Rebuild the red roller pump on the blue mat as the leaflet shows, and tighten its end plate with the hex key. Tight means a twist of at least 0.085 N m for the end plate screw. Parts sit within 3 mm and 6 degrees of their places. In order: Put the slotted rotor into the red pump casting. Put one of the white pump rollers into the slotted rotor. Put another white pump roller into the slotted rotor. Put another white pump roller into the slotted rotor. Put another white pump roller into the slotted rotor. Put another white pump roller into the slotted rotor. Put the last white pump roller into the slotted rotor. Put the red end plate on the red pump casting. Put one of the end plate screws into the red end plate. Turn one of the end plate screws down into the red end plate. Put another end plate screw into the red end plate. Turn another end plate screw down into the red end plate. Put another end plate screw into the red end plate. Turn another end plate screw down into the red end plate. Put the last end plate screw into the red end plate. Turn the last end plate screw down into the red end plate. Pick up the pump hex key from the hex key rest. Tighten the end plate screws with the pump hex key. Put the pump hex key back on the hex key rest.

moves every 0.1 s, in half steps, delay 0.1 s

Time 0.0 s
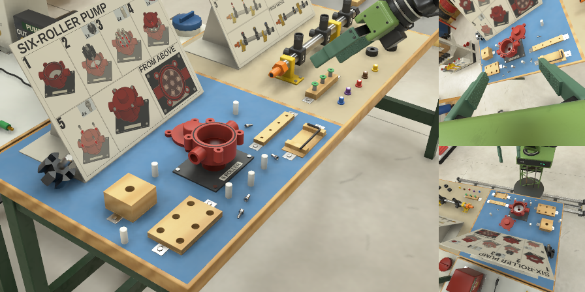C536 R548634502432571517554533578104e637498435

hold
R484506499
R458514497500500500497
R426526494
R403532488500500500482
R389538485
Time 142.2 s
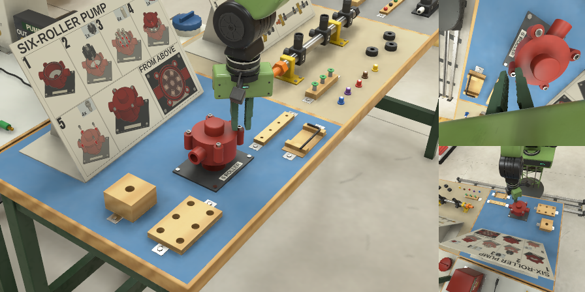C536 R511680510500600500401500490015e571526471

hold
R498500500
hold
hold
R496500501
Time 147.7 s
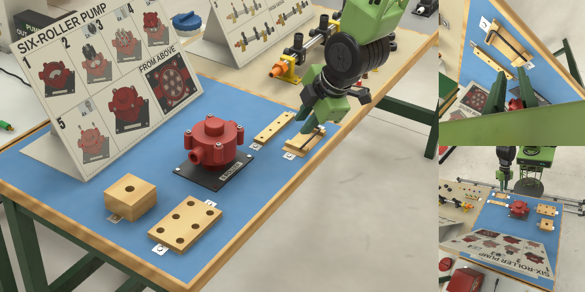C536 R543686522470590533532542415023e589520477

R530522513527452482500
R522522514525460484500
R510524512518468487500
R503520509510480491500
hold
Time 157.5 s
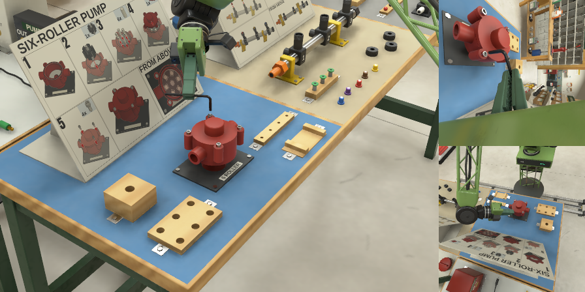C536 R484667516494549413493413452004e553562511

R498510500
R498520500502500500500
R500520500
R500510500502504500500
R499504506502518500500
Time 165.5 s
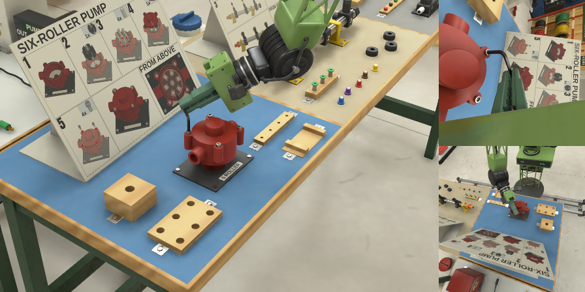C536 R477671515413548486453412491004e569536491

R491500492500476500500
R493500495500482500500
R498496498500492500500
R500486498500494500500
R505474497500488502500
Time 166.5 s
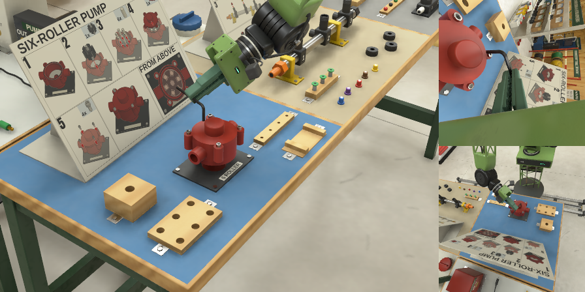C536 R483663512425547454463412471004e574536496

R564508492502444502500
R546520493502456500500
R527526496502470500500
R511516496500484500500
R502506498500494500500
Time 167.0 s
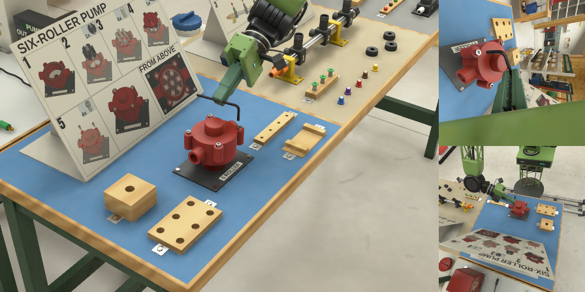C536 R497666510451548427480412456004e574542505

R500500500
hold
R500502500
R500510498502500502500
R500518498504500503500
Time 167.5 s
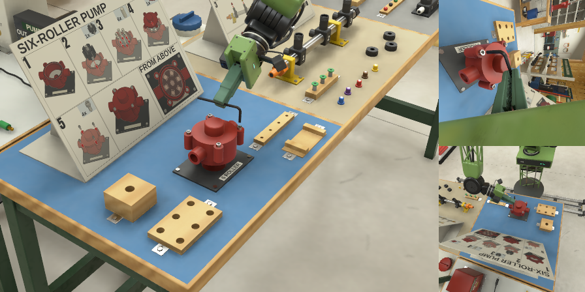C536 R497667510453548426481412456004e573543506

R500516500504500503500
R500510502502502500500
R499508508498516498500
R500506514497532493500
R503504517497538495500
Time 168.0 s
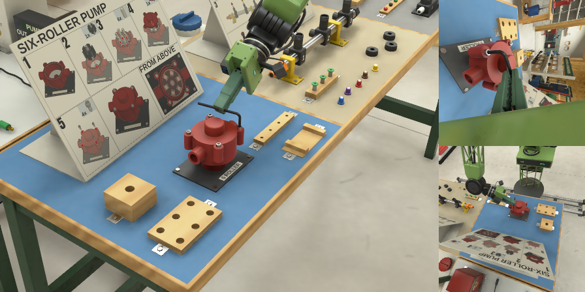C536 R497670510449548429480413456004e573544507

R503502517498538498500
R505502517498538498500
R507502517500538498500
R509502518500540498500
R512502516498540498500
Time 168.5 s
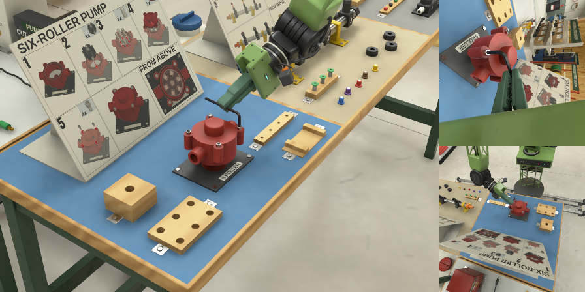C536 R498671515428548451465412467004e579538504

R513500516498538498500
R514500514498534498500
R511502508498522498500
hold
hold
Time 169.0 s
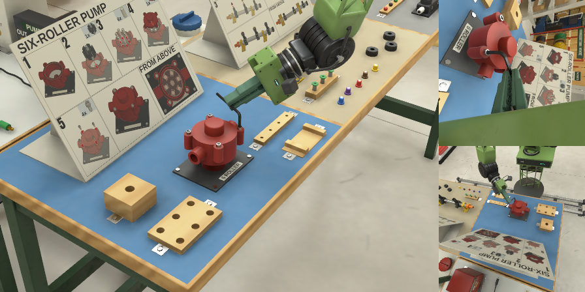C536 R500671518416548476456412479004e583534499

hold
R509500506498516498500
R514500511498532498500
R516500511498540498500
R519500509498538498500
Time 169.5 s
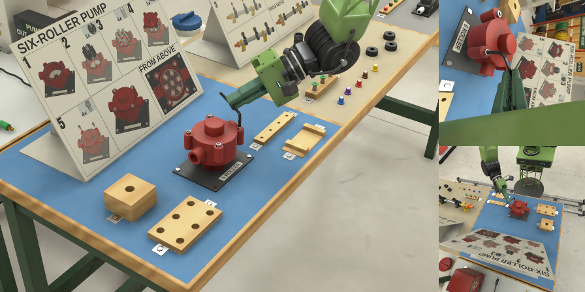C536 R501671519413548486454413485004e583532497

R513500506498522498500
R508500501496508497500
hold
hold
R496500497498488500500
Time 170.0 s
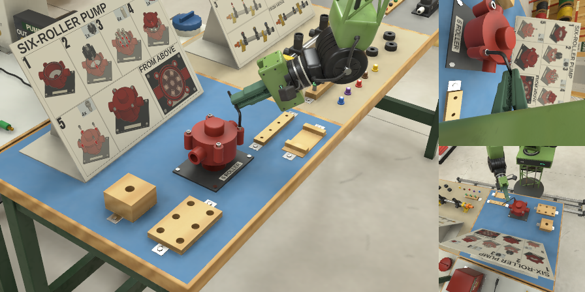C536 R503671521413549501451413493004e583530493

R491500494500476500500
R493500495500480500500
R496496497502492500500
R500488498504492499500
R506480499509486497500
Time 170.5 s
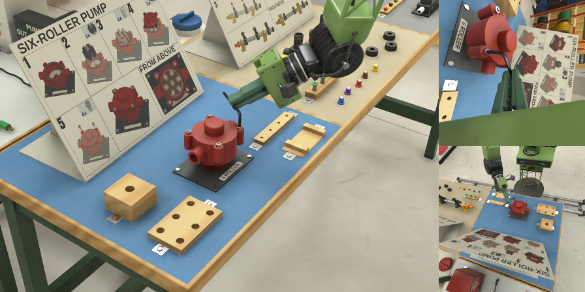C536 R502671520413549491452413487004e583531496

R519486497516472490500
R529500495523458484500
R535512498532450479500
R539518498537446476500
R541520499539444474500
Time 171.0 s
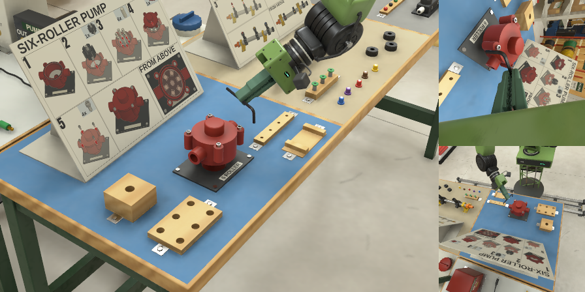C536 R508669519424561476452423457004e589528494

R542520503543444473500
R540522505545444473500
R540520505545444475500
R539522509543442475500
R541520509543442475500
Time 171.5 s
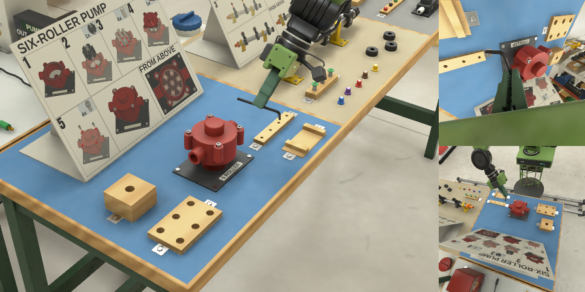C536 R519675520456586474473460413004e589524488

R537520510542444477500
R535518510540444480500
R533518512537442482500
R533516512536442482500
R531516509533444483500
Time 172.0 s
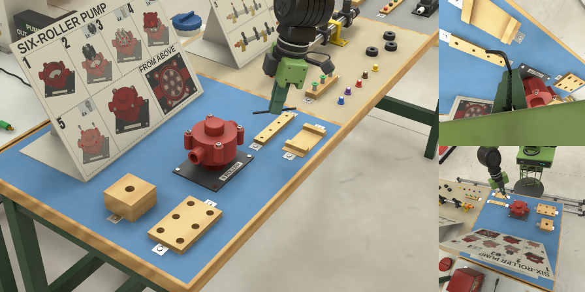C536 R530680523486599496527499404004e586522480

R529516509531446487500
R527514509526446488500
R523512508522448489500
R523514506520448491500
R521514506517450495500
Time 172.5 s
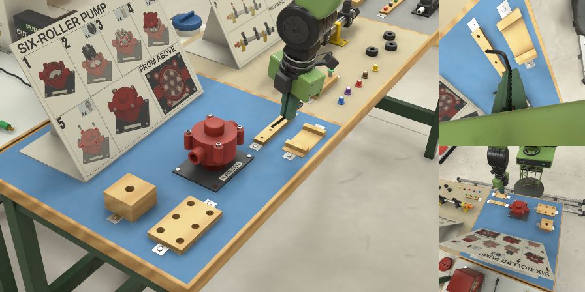C536 R536684525494599514567515428004e584522477

R518512503512458498500
R516512503509462497500
R515510505508464499500
R519516505504476511500
R524524502493496531500
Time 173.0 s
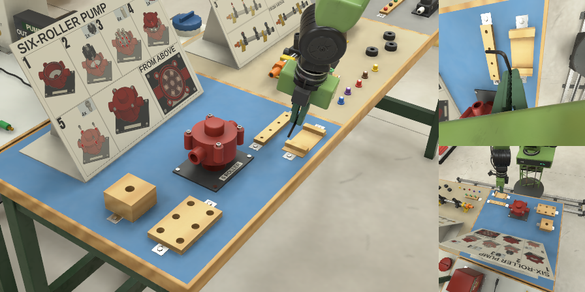C536 R541687527489597522591519462004e585522478

R524530500484512546500
R522530500482518550500
R516530501482518546500
R510532502489512531500
R504534501496506513500
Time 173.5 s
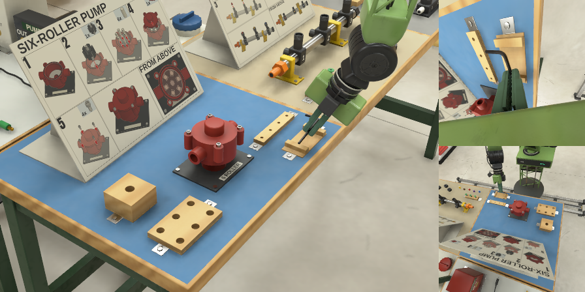C536 R547694527456588515575546453004e592527495

R500522500
R500508500
hold
hold
R500504502500500498510
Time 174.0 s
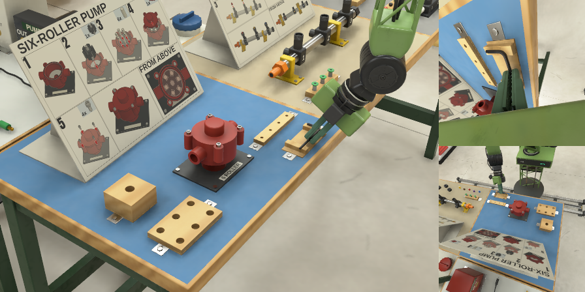C536 R547699527450585514571550450004e591531501

R500504502500500498507
hold
R500502500
hold
hold
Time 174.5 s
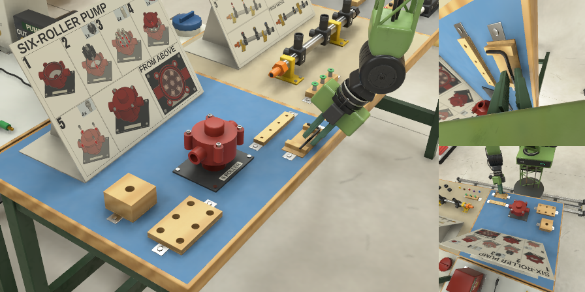C536 R547699527450586514571549450012e591531501

R509484493
R517462485498500500515
R516438478500500500500
R508430475500500500530
R507420469
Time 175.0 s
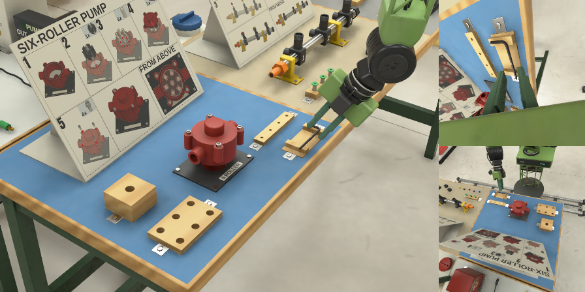C536 R550689523450586514571549450029e597524494

R508414467500500500524
R506412466
R505418470
R503450482
R501484494
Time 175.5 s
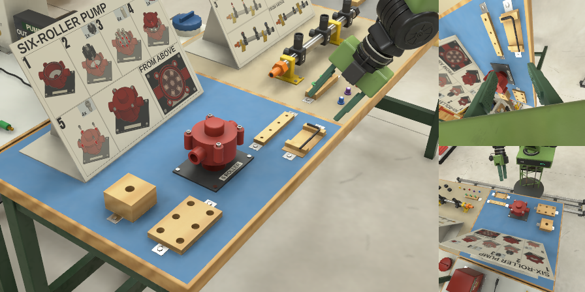C536 R552667515450586514571549450060e612509468

hold
hold
hold
hold
hold
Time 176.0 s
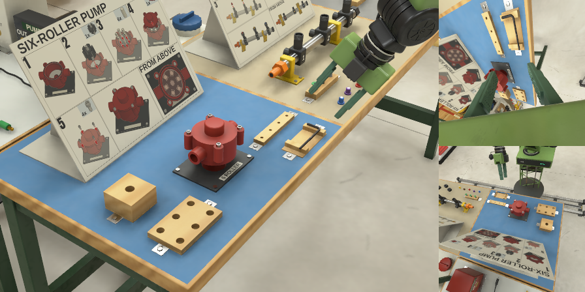C536 R552667515450586514571549450060e614508466

hold
hold
hold
hold
hold
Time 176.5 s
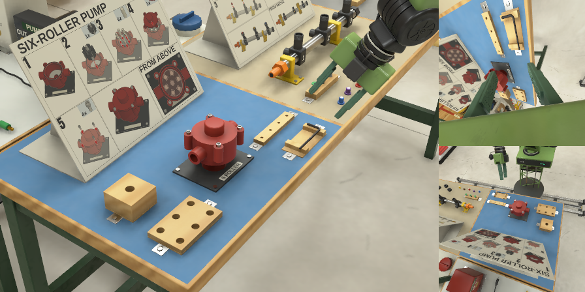C536 R552667515450586514571549450060e614508466

hold
hold
hold
hold
hold
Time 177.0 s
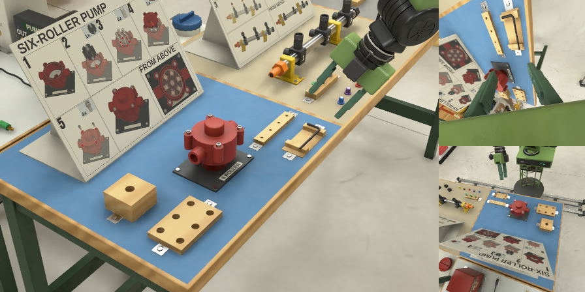C536 R552667515450586514571549450060e614508466

done
